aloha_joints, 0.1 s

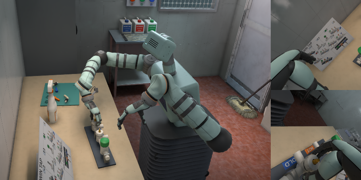R joints 102 46 -80 93 140 -68 -35, 495 8 89, 0 -1 -100, -37 93 -1, 46, tips 13 10 105, 20 68 105, 5 68 105. L joints -9 101 70 120 137 -113 76, 406 364 329, -1 0 -100, -100 0 1, 81, tips 13 10 103, 18 -89 104, 3 -90 105. Torso joints 128. Base. Camera 676 1163 973, -28 -82 -50, -96 27 8
[-0.165, 1.759, 1.224, 2.088, 2.389, -1.972, 1.321, 1.00, 0.013, 0.010, 0.103, 0.018, -0.089, 0.104, 0.003, -0.090, 0.105, 1.774, 0.801, -1.395, 1.615, 2.448, -1.186, -0.613, 0.57, 0.013, 0.010, 0.105, 0.020, 0.068, 0.105, 0.005, 0.068, 0.105, 0.128, 0.000, 0.000, 0.000]

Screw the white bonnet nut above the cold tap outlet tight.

[-0.164, 1.759, 1.226, 2.089, 2.391, -1.974, 1.323, 1.00, 0.013, 0.010, 0.103, 0.018, -0.089, 0.104, 0.003, -0.090, 0.105, 1.758, 0.726, -1.351, 1.497, 2.591, -1.409, -0.790, 0.42, 0.013, 0.017, 0.105, 0.020, 0.063, 0.105, 0.005, 0.063, 0.105, 0.128, 0.000, 0.000, 0.000]
